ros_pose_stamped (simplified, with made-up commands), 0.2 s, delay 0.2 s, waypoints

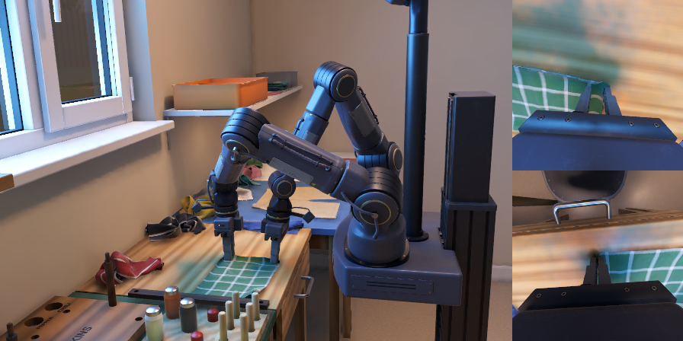R 347 39 775, 12 1 -99, 1 100 1, 3. L 482 37 778, -3 3 -100, 3 -100 -3, 23. Base. Camera 41 1355 1353, 25 -94 -23, -97 -25 -4
right_pose: {position: {x: 0.3465, y: 0.0391, z: 0.7751}, orientation: {x: 0.004, y: 0.998, z: 0.003, w: 0.061}}
right_gripper: {position: 0.0027}
left_pose: {position: {x: 0.4819, y: 0.0366, z: 0.7783}, orientation: {x: -1.000, y: -0.016, z: 0.016, w: 0.017}}
left_gripper: {position: 0.0234}
base: {forward: 0.0000, left: 0.0000, turn_left: 0.000}

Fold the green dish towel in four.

right_pose: {position: {x: 0.3457, y: 0.0392, z: 0.7734}, orientation: {x: 0.000, y: 0.998, z: 0.001, w: 0.062}}
right_gripper: {position: 0.0055}
left_pose: {position: {x: 0.4813, y: 0.0353, z: 0.7776}, orientation: {x: -0.999, y: -0.017, z: 0.008, w: 0.028}}
left_gripper: {position: 0.0236}
base: {forward: 0.0002, left: 0.0001, turn_left: 0.001}
